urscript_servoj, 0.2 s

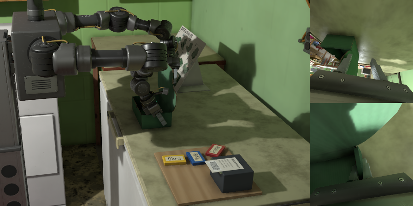R joints 91 9 -119 104 -65 -36 6, 559 -95 27, 51 -1 -86, -3 -100 -1, 9. L joints 91 17 -113 43 -59 57 23, 657 150 123, -18 -64 -74, 96 -27 0, 56. Torso joints 836. Base. Camera 43 -1754 870, 25 88 -40, 96 -27 1
servoj([1.5934, 0.1578, -2.0713, 1.8207, -1.1335, -0.6308, 0.1077]) # right
rq_move(234) # right
servoj([1.5912, 0.2935, -1.9657, 0.7557, -1.0291, 0.9955, 0.4091]) # left
rq_move(126) # left
set_torso([0.836])
set_base([0.000, 0.000, 0.0000])

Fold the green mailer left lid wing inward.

servoj([1.5833, 0.1608, -2.0814, 1.8151, -1.1208, -0.6497, 0.0929]) # right
rq_move(237) # right
servoj([1.5519, 0.4221, -1.8024, 0.9695, -1.0478, 0.8561, 0.4523]) # left
set_torso([0.835])
